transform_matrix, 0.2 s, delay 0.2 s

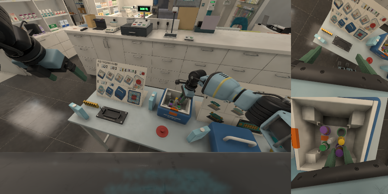R 557 -255 93, 2 18 -98, 100 -6 1, 23. L 405 299 397, 42 0 -91, -1 -100 0, 110. Base. Head 0 47. Camera 94 0 620, 68 0 -73, 0 -100 0
right matrix: 0.060 0.998 0.018 0.557 0.981 -0.063 0.182 -0.255 0.183 0.007 -0.983 0.093; gripper: 0.023
left matrix: 0.906 -0.010 0.423 0.405 -0.010 -1.000 -0.003 0.299 0.423 -0.002 -0.906 0.397; gripper: 0.110
base: 0.000 0.000 0.000
head: 0.000 0.820

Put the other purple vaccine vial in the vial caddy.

right matrix: 0.060 0.998 0.018 0.557 0.980 -0.063 0.191 -0.255 0.191 0.006 -0.982 0.083; gripper: 0.017
left matrix: 0.906 -0.010 0.424 0.405 -0.010 -1.000 -0.003 0.299 0.424 -0.002 -0.906 0.397
